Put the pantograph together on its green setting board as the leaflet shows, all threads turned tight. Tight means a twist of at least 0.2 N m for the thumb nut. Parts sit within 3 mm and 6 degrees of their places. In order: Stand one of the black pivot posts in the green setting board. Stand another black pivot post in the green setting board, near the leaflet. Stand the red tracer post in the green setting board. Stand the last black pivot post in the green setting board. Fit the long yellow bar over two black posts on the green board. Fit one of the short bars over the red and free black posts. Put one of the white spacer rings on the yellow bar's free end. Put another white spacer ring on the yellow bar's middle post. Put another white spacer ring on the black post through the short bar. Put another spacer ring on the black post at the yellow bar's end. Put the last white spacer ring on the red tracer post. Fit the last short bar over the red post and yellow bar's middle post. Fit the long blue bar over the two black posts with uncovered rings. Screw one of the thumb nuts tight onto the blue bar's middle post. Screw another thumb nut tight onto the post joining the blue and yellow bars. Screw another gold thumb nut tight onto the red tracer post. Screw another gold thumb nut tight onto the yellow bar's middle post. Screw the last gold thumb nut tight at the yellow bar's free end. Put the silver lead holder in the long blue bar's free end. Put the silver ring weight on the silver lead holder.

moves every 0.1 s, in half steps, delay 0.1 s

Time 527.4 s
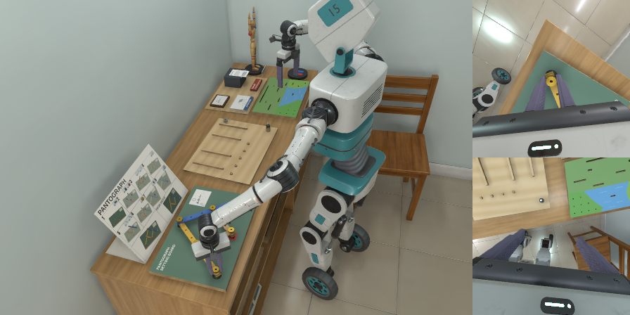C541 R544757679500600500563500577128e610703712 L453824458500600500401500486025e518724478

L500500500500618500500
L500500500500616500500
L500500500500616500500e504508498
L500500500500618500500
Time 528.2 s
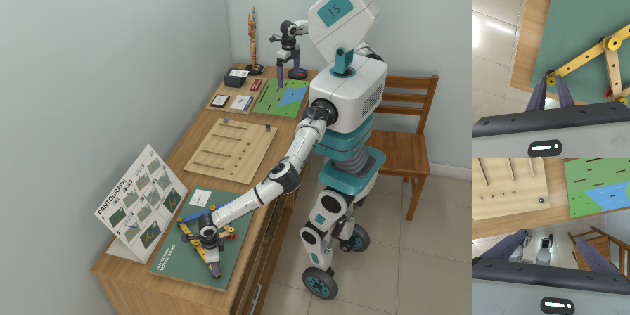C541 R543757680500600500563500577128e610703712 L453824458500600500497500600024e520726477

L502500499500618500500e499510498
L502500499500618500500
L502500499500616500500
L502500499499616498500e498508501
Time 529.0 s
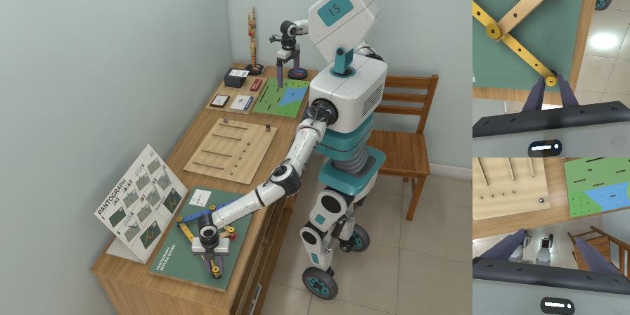C541 R543757679500600500563500577128e610703713 L453824458500600500598500481034e520728477

L500500500500484500500e502506499
L500500500500418500500
L500500500500388500500
L500500500500382500500
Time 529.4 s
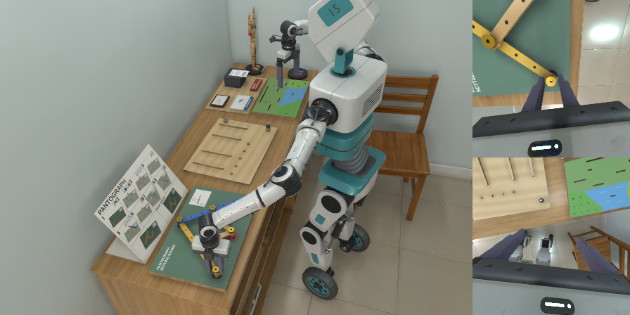C541 R544757679500600500563500577128e610703712 L454824458500600500600500498034e520728477

L500500500500382500500e498498501
L500500500500384500500
L500500500500384500500
L498500501500384500500e496498502
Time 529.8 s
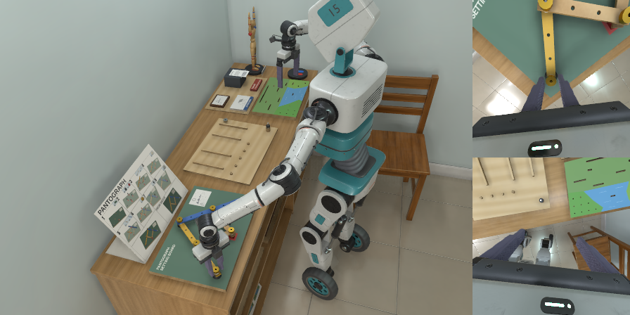C541 R544757679500600500563500577128e610703712 L454824458500600500563500577034e519727477

L498500501500384500500
L500500500500382500500
L502500499500382500500e500496500
L500500500500384500500
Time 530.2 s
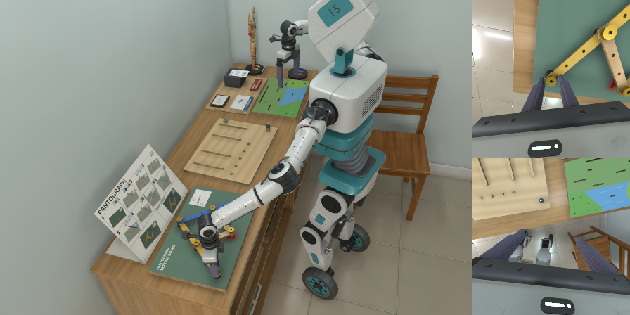C541 R543757679500600500563500577128e610703712 L453824458500600500479500598034e519726478

L500500500500384500500
L500500500498382501500e504498498
L500500500498382501500
L500500500500384500500
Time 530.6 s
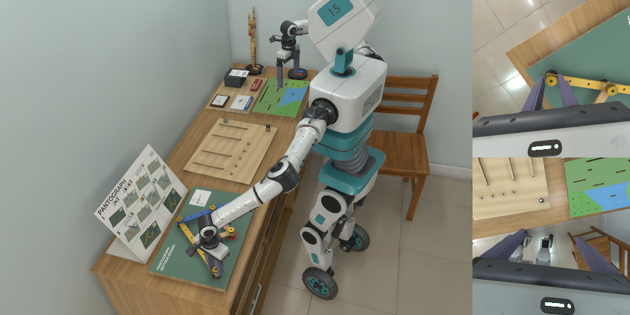C541 R543757679500600500563500577128e610703713 L453824458500600500416500554034e519725478

L500500500500384500500
L500500500500384500500e496498502
L500500500500384500500
L500500500500382500500
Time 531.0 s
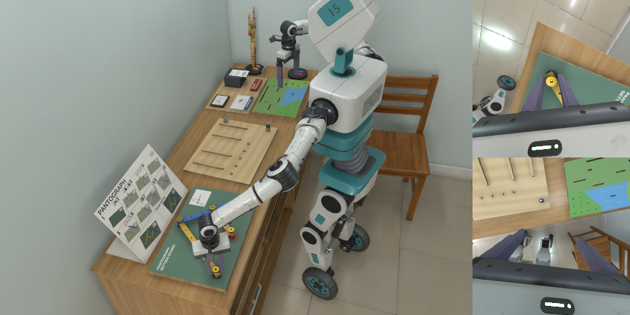C541 R544757679500600500563500577128e610703712 L453824458500600500409500458034e518724478

L500500500500382500500e496496502
L499500503500388500486
L500500500500408500500
L500500500500434500500
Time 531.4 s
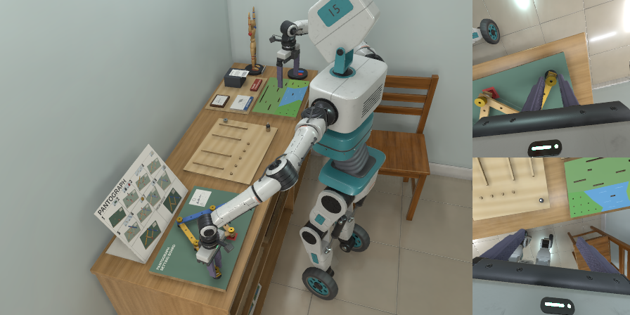C541 R544757680500600500563500577128e610703712 L453824458500600500465500406034e517723478

L500500500502464499500e501502497
hold
L500500500500500500500
L500500500500502500494
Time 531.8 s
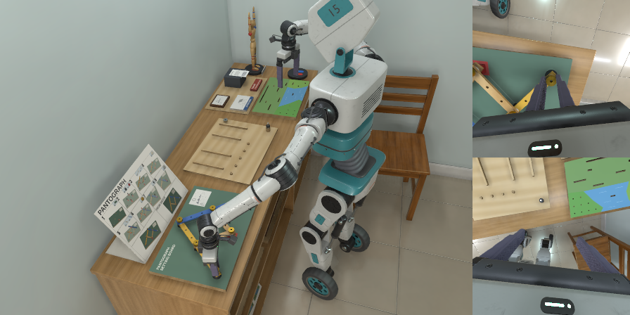C541 R543757679500600500563500577128e610703712 L453824458500600500496500400024e517723479

hold
L500500500500500500500
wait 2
L502500499500550500500
L502500499500600500500
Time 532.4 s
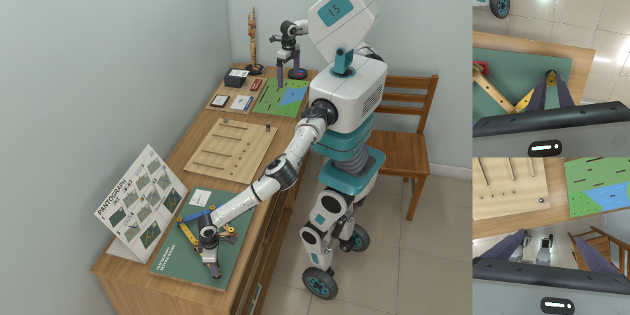C541 R543757679500600500563500577128e610703712 L453824458500600500490500401024e517723479

Re500498500 L502500499500616500500e507506497
L502500499500616500500
L502500499500616500500
L502500499500616500500e508508499
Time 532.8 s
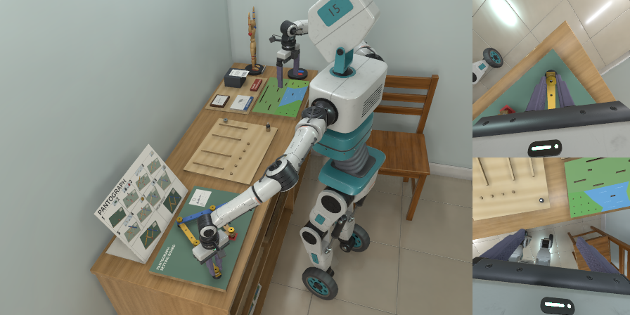C541 R543757679500600500563500577128e610703712 L453824458500600500417500444024e518724478

L502500499500618500500
L502500499500618500500
L502500499500616500500
L502500499500616500500e504508498
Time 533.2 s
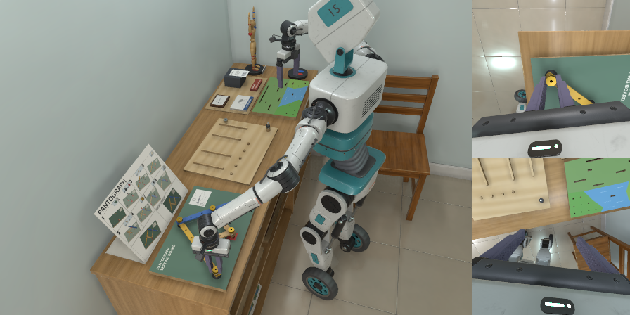C541 R543757679500600500563500577128e610703712 L453824458500600500409500541024e518725478

L502500499500618500500
L502500499500618500500
L502500499500616500500e506510498
L502500499500616500500
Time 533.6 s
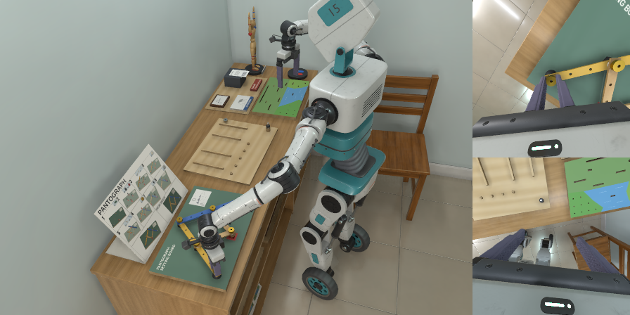C541 R543757679500600500563500577128e610702713 L453824458500600500465500594024e519726478

L502500499500618500500
L502500499500618500500
L500500500500616500500e502508499
L502500499500616500500
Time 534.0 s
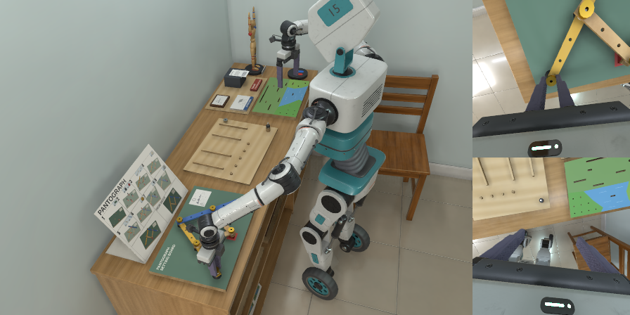C541 R543757680500600500563500577128e610703712 L453825458500600500551500586024e520727477

L503500501500618500500
L503500501500618500500e504508498
L503500501499616498500
L503500501500612500510
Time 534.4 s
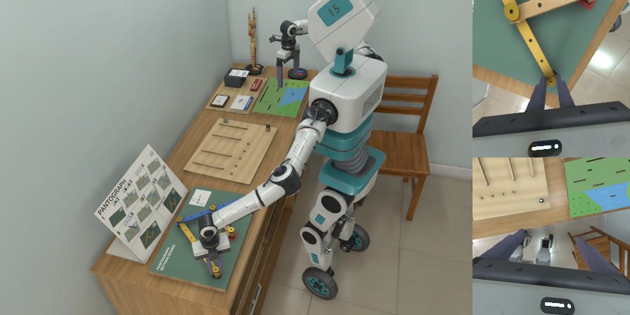C541 R543757679500600500563500577128e610703712 L453825458500600500599500514024e520728477

L503500501500592500500
L503500501499558498500
L503500501499486498500e498502501
L503500501500416500500
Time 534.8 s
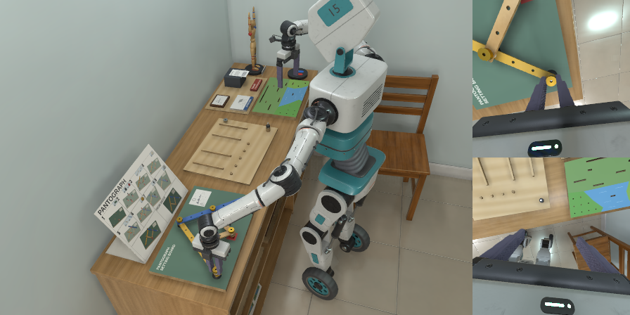C541 R543757679500600500563500577128e610702712 L454825458500600500592500461027e520728477

L498500501500388500500e496498502
L498500501500384500500
L498500501500382500500
L500498500500382500500e498498501
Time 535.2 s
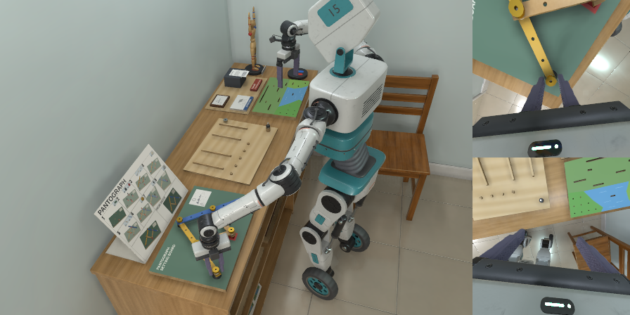C541 R543757680500600500563500577128e610703712 L454825458500600500591500542034e520728477

L500498500500384500500
L500500500501384502500
L498500501500382500500e503498501
L500500500500382500500
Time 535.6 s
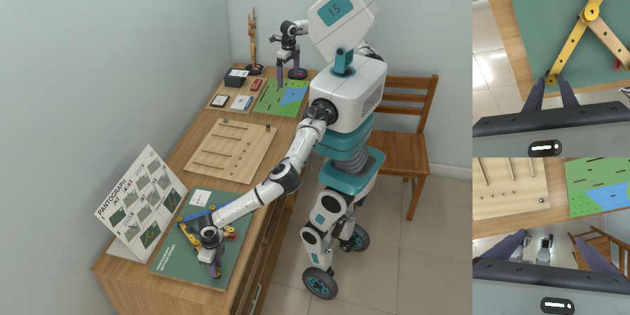C541 R544757679500600500563500577128e610703712 L454824458500600500512500599034e520727477

L500500500500384500500
L500500500500384500500
L498500501500384500500e496498502
L500502500500382500500
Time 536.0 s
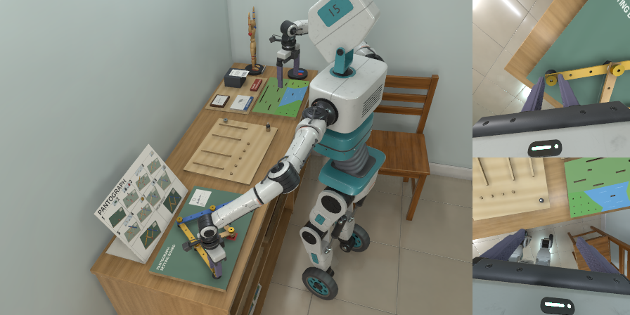C541 R544757679500600500563500577128e610703712 L454824458500600500439500579034e519725478

L500500500500382500500
L500500500500384500500e498496501
L500500500499384498500
L502500499499382498500e501498502
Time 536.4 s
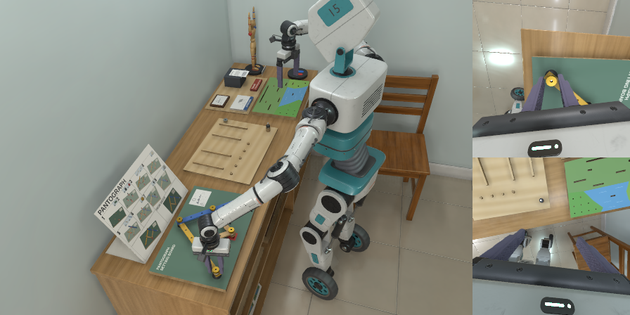C541 R544757679500600500563500577128e610703712 L454825458500600500400500490034e518724478

L500500500500382500500
L500500500500384500500
L500500500500384500500
L500500500500388500486e496496502
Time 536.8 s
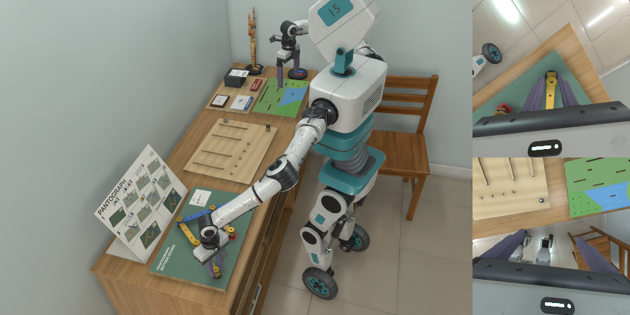C541 R544757679500600500563500577128e610703712 L454825458500600500446500416034e518723478

L500500500500408500500
L500500500500434500500
L501500502500464500500
hold
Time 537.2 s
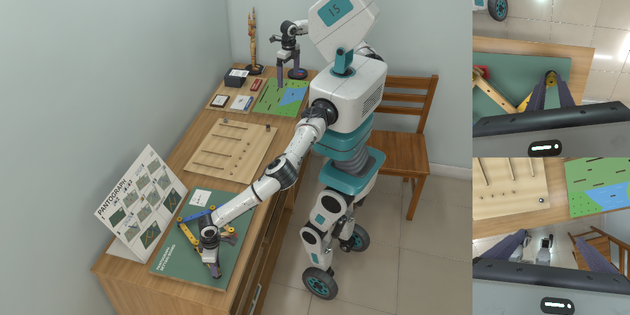C541 R544757680500600500563500577128e610703712 L454825458500600500494500400025e517722479

hold
L500500500500502500492
hold
hold
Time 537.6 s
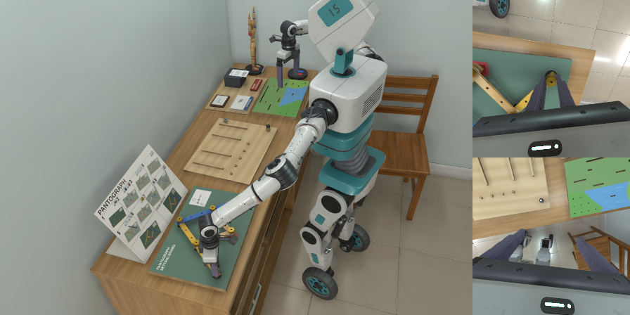C541 R543757679500600500563500577128e610703712 L454825458500600500495500400025e517722478

Re500500500 L498500501500550500500e502508499
L498500501500600500500
L498500501500614500500
Re500498500 L498500501500616500500e504508498
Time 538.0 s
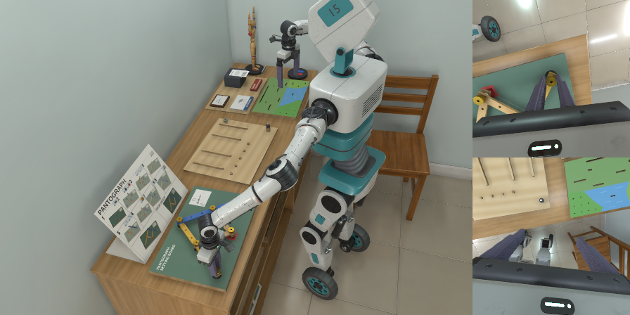C541 R544757679500600500563500577128e610703712 L454825458500600500449500414025e518723478

L498500501500618500500
L498500501500618500500
L499500503500616500500e504506498
L499500503500616500500
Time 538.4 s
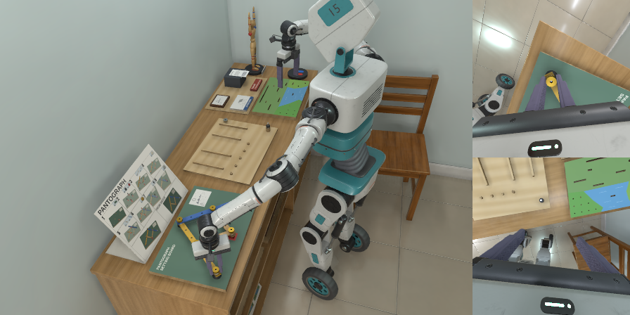C541 R544757679500600500563500577128e610702712 L453825458500600499401500486025e518724478

L501500502502618499500
L501500502502618499500e504506500
L501500502500616500500
L501500502500616500500
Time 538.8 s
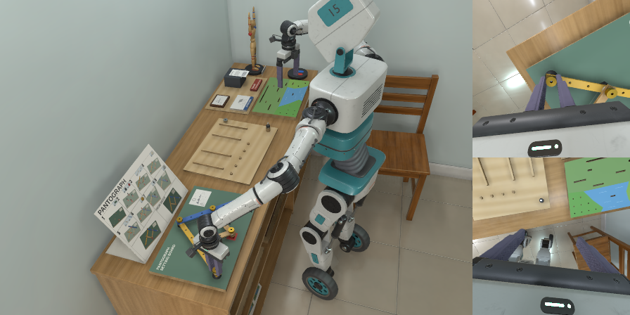C541 R543757679500600500563500577128e610702712 L453825458500600500427500569025e519726478

L501500502502618499500e504506500
L503500501502618499500
L503500501500616500500
L503500501500616500500e506508498
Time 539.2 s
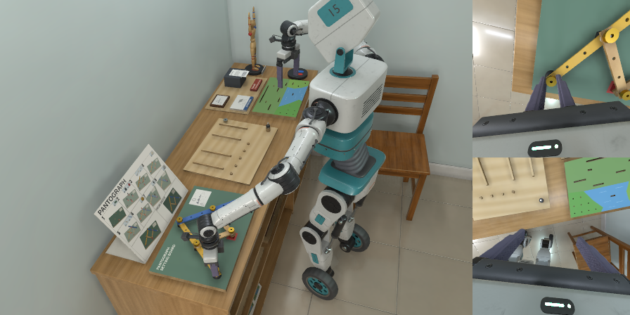C541 R543757679500600500563500577128e610703712 L453825458500600500520500598025e519726478

L502500499500618500500
L502500499500618500500
L502500499499616498500e498506501
L502500499499616498500
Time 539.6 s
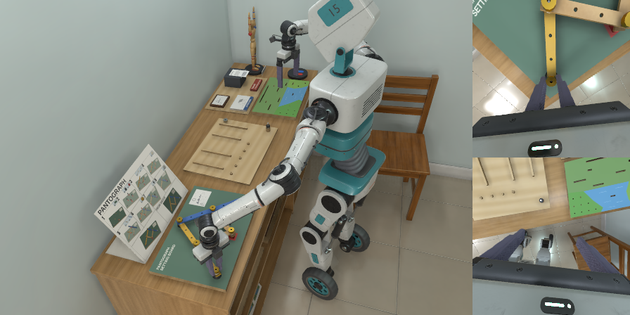C541 R543757680500600500563500577128e610702712 L453825458500600500583500555025e520727477

L502500499500616500500
L501500497500612500510e502506499
L499500498500592500508
L499500498500560500500
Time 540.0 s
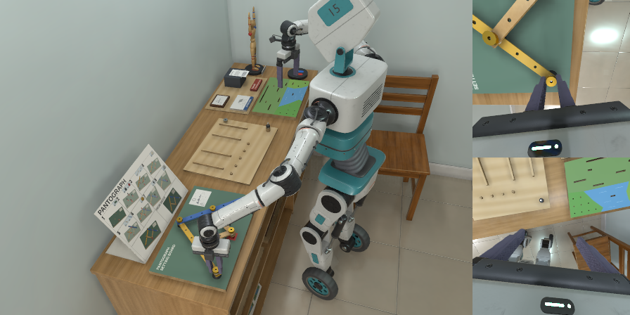C541 R543757679500600500563500577128e610702712 L453825458500600500596500474025e520729477

L500500500500492500500
L500500500500430500500e502502499
L500500500500404500500
L500500500500398500500
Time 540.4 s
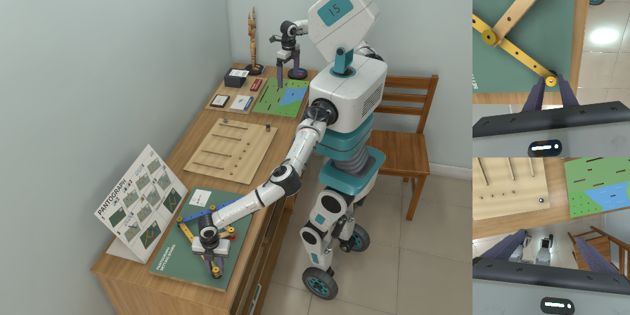C541 R544757680500600500563500577128e610702712 L453825458500600500600500492033e520729477

L500500500500398500500
L500500500500398500500e500500500
L498500501500398500500
L498500501500398500500
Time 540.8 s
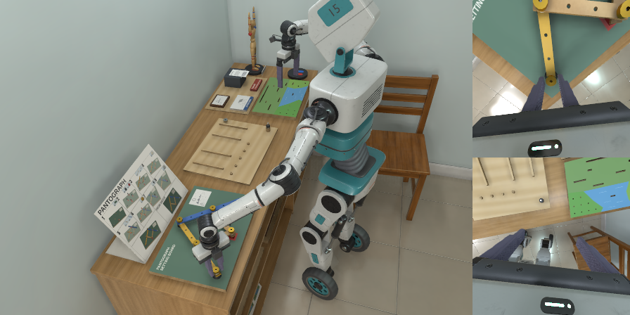C541 R543757679500600500563500577128e610702712 L453825458500600500570500572033e520728477

L500500500500398500500e500498500
L500500500500398500500
L500500500500400500500
L500500500500400500500
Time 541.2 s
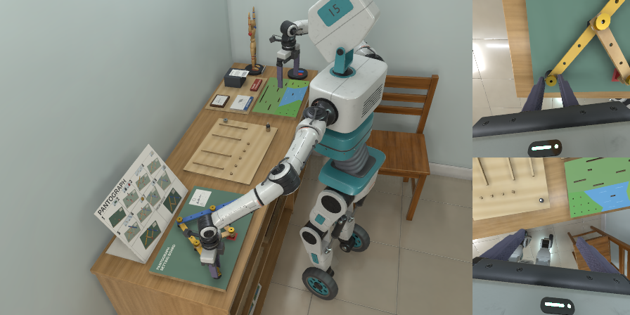C541 R544757679500600500563500577128e610702712 L453825458500600500499500600033e519727478

L500500500500398500500e500500500
L500500500500402500486
L500500500500420500500
L500500500500442500500
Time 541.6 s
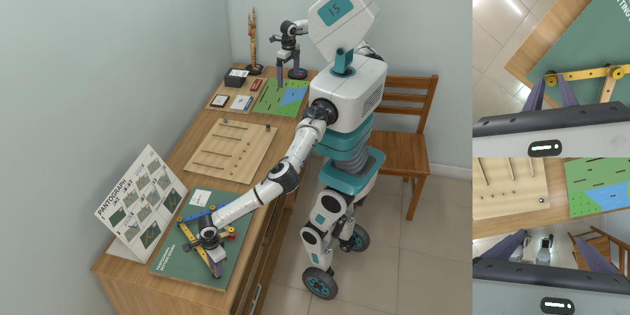C541 R543757679500600500563500577128e610702712 L453825458500600500434500575033e519726478

L500500500500470500500
hold
hold
L500500500500500500493
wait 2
L500500500500526500500
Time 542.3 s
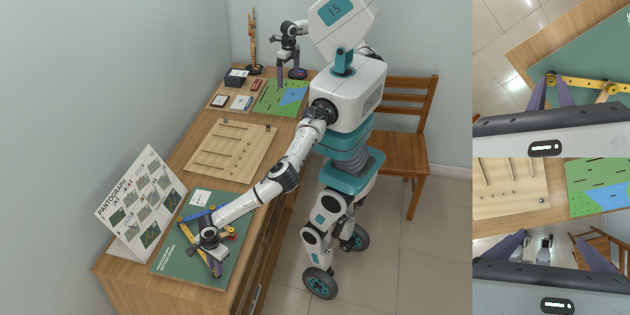C541 R544757679500600500563500577128e610702712 L453825458500600500424499565024e519725478

L500500500500552500500e502506499
L500500500500560500500
L500500500500558500504
L500500500500546500500
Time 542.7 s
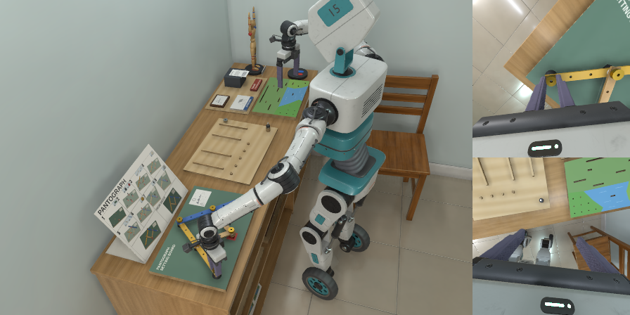C541 R544757679500600500563500577128e610703712 L453825458500600500448500585024e519726478

L500500500500532500500
L500500500500524500500
L500500500500524500500
L500500500500494500500
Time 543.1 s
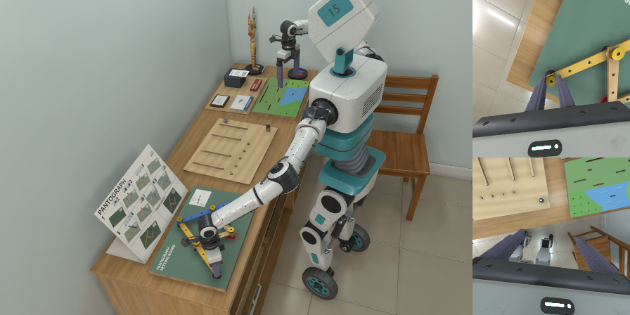C541 R543757679500600500563500577128e610702712 L453825458500600500473500596024e519726478

hold
hold
hold
hold
L500500500500532500500
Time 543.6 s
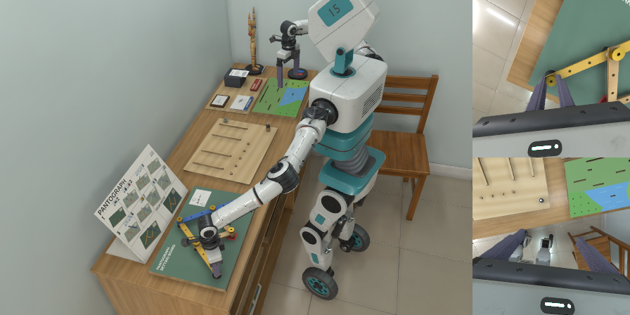C541 R544757679500600500563500577128e610702712 L453825458500600501470500596024e518726478

L500500500500562500500
L500500500500572500500
L500500500500572500500e502506499
L500500500500572500490
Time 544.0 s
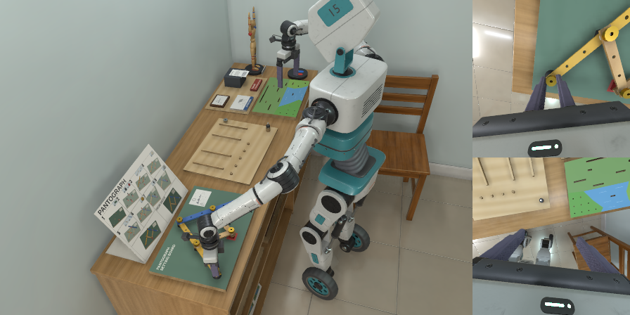C541 R543757679500600500563500577128e610703712 L453825458500600500513500599026e518726478

L502500499500572500500
L502500499500572500500
L500500500500572500500e502506499
L500500500500572500504
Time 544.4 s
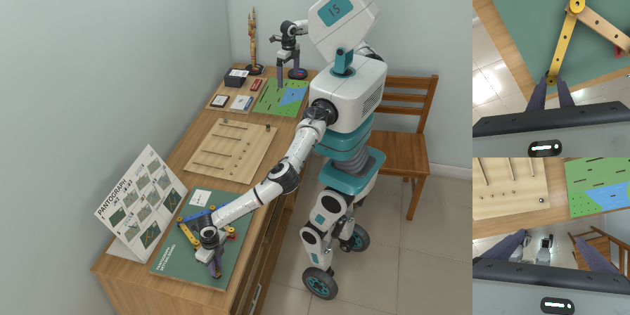C541 R544757679500600500563500577128e610702712 L454825458500600500563500578024e519727478

L500500500500574500500
L500500500500574500500
L499500503500572500500e504510498
L501500502500562500490
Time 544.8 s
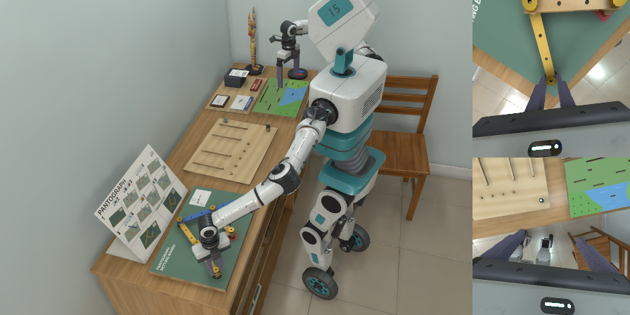C541 R543757679500600500563500577128e610702712 L454825458500600500591500540025e519727478

L500500500500546500500
L502500499500524500500
L500500500500508500504
hold
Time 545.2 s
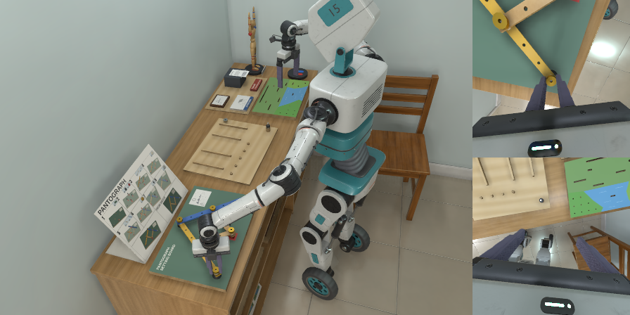C541 R543757679500600500563500577128e610702712 L453825458500600500600500506024e520728477

hold
hold
hold
L500500500501498497512
hold
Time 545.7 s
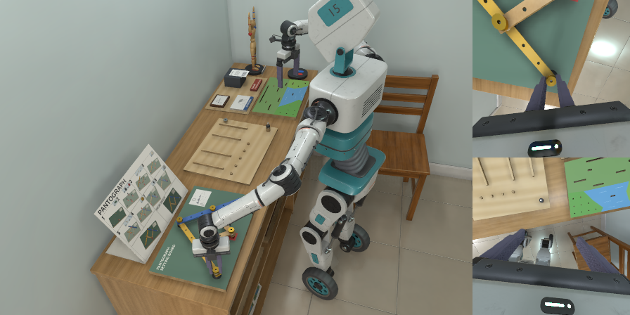C541 R544757679500600500563500577128e610702712 L453825458500600500600500506034e520728477

L500500500500500500500
hold
L500494500
L500484500
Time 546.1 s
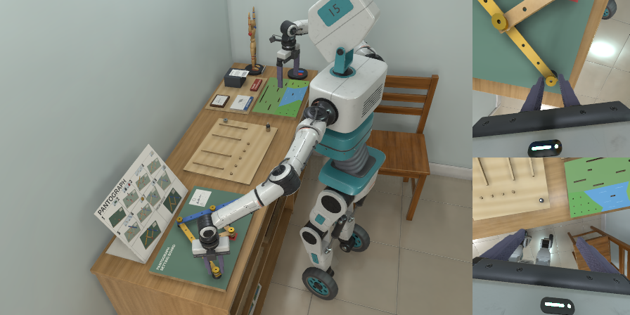C541 R544757679500600500563500577128e610702712 L453825458501600500600499506036e520728478

L502470504
L503458512
L508456529
L513462551500498500500
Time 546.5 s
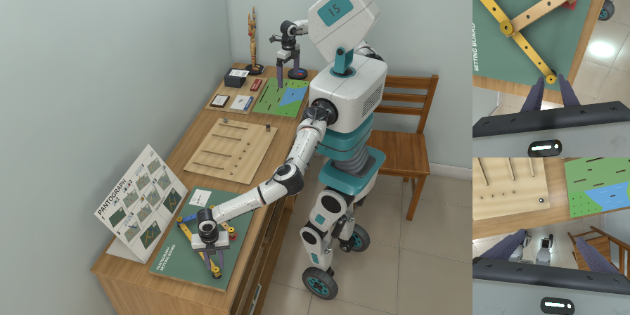C541 R543757679500600500563500577128e610702712 L454817460500600500600500506036e523727476

L517474577e536494487
L523490601500498500500e530498489
L526498615502496499500e515496494
L529500620e506494498
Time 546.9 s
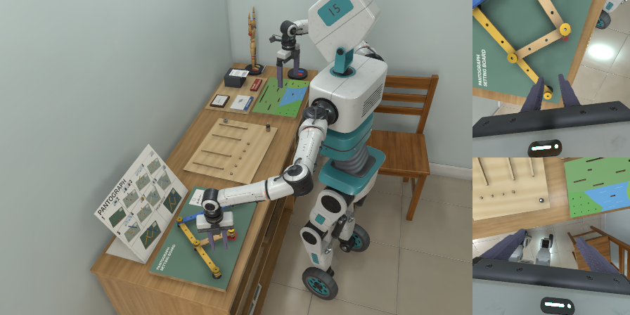C541 R544757679500600500563500577128e610703712 L459813482500600499600500508036e531724473

L530502624501496497500e496498502
L528500625502496499500e484498504
L528500625502496499500e475498508
L530502624e464500513
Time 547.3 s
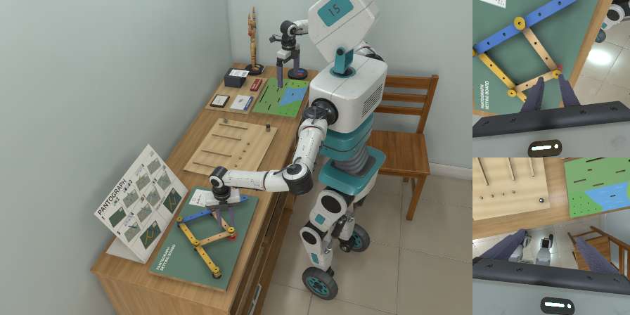C541 R543757679500600500563500577128e610702712 L465813506500600499599500510036e530724473

L530502624502496499500e454502519
L528500623e443500524
L527500621502496499500e436502533
L528500618e430504540
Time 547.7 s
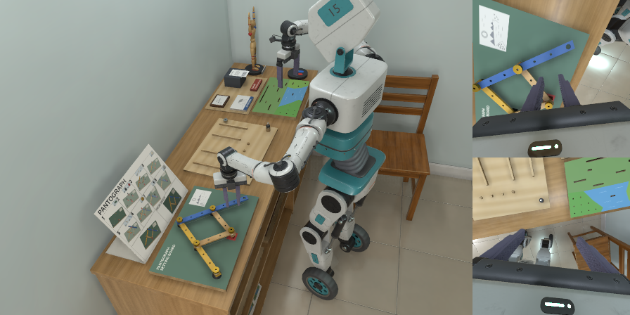C541 R544757679500600500563500577128e610703712 L472813537500600499599500513036e515724480

L526500608502498499500
L522502588502496499500
L515506563
L509512537
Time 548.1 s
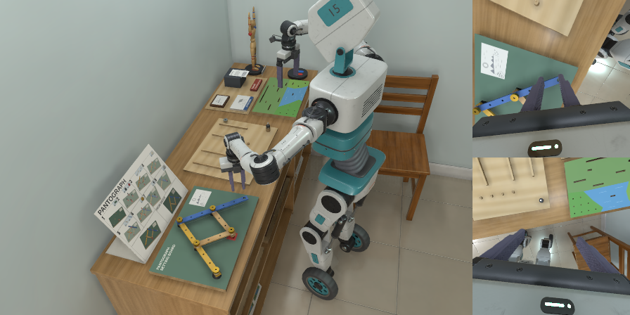C541 R543757680500600500563500577128e610702712 L477813555500600499599500516036e504724487

L503512518
L500510506
L500506500
L500504500
